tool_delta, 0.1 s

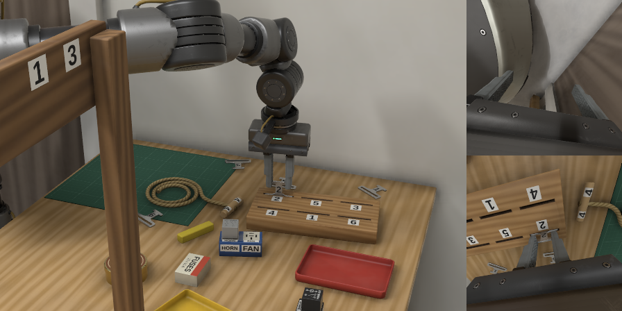R 88 626 1221, 2 100 8, -97 0 23, 26. L -539 1192 1495, 9 99 5, 2 -5 100, 110. Camera 1466, 0 42 91, 100 0 0

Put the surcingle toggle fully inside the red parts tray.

R500500496500500500495 L500500500
